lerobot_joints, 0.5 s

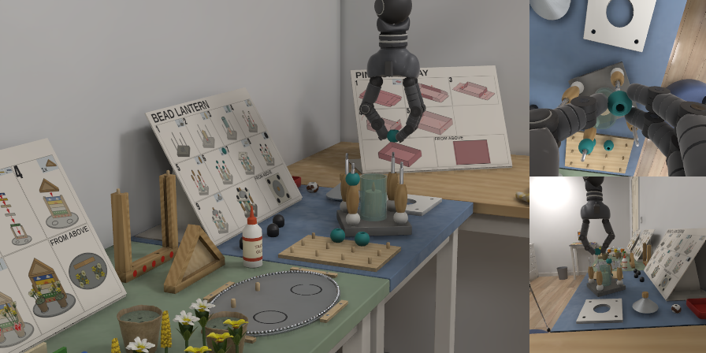R joints 8 117 -19 120 -69 19 -43, 472 -668 200, -1 1 -100, -94 35 1, 19, tips 0 -22 176, 15 19 178, -15 19 178. Torso joints 642. Base. Camera 729 1198 538, 1 -97 -23, -100 -1 -2
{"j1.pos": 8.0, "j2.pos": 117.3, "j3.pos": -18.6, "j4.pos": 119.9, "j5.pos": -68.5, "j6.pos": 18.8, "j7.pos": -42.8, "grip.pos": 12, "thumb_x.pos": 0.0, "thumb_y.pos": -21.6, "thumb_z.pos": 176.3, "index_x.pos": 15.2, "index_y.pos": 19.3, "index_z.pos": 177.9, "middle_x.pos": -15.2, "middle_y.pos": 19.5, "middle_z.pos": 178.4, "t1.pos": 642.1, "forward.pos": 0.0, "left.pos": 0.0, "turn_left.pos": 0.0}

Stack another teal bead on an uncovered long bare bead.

{"j1.pos": 5.3, "j2.pos": 115.3, "j3.pos": -18.5, "j4.pos": 119.6, "j5.pos": -67.9, "j6.pos": 16.4, "j7.pos": -42.6, "grip.pos": 3, "thumb_x.pos": 0.0, "thumb_y.pos": -11.4, "thumb_z.pos": 172.8, "index_x.pos": 15.2, "index_y.pos": 12.3, "index_z.pos": 175.6, "middle_x.pos": -15.2, "middle_y.pos": 10.3, "middle_z.pos": 175.4, "t1.pos": 642.1, "forward.pos": 0.0, "left.pos": 0.0, "turn_left.pos": 0.0}
